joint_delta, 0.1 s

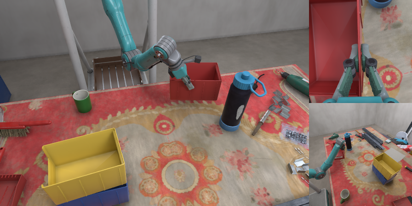R joints -19 35 98 30 -112 -40, 903 315 180, 11 52 -85, 97 -25 -3, 3. Camera 1668 -20 853, -71 15 -69, 21 98 0

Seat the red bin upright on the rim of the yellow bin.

R530517525475496581497
